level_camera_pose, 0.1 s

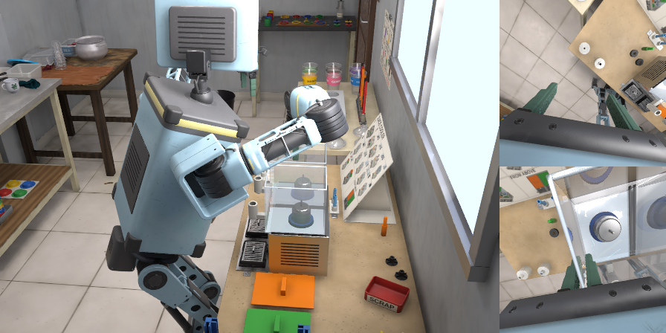R 135 828 1516, -1 100 0, -13 0 -99, 12. L -28 708 1859, 0 100 0, 35 0 -94, 92. Base. Camera 1109, -2 50 87, 100 3 0
R534707629499600500487500401012 L493677715500600500535500406092 B500500500

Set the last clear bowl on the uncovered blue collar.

R534707629499600499487499401019
